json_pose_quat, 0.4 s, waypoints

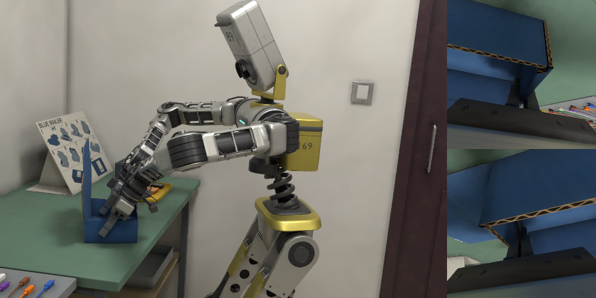R 532 -127 826, 56 0 -83, 0 100 0, 2. L 520 97 837, 54 0 -84, 0 100 1, 9. Base. Camera 457 1539 1376, -18 -96 -19, -98 17 7
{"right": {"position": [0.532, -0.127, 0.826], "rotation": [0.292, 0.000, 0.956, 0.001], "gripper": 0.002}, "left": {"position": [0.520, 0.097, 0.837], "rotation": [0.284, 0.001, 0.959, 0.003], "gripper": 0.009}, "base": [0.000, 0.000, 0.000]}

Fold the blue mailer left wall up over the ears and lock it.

{"right": {"position": [0.533, -0.129, 0.822], "rotation": [0.302, 0.002, 0.953, 0.000], "gripper": 0.000}, "left": {"position": [0.519, 0.094, 0.813], "rotation": [0.284, 0.005, 0.959, 0.000], "gripper": 0.001}}
